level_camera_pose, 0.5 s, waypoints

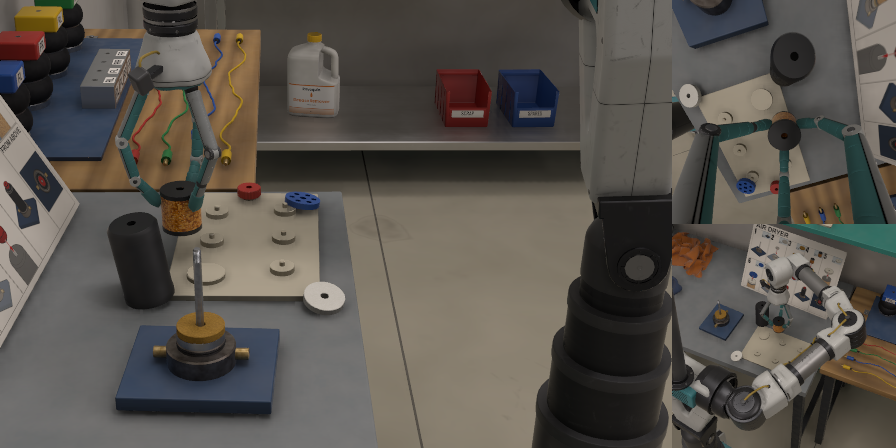R -175 517 1094, 0 100 1, -69 0 72, 41, tips 0 -26 198, 23 14 199, -23 14 199. Base. Camera 606, 1 45 89, 100 -2 0
R456629523500600501431500572041t500500500i500500500m500500500 B500500500

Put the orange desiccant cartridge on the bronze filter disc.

R467604483500600500431500572025t500518495i475486491m524486491
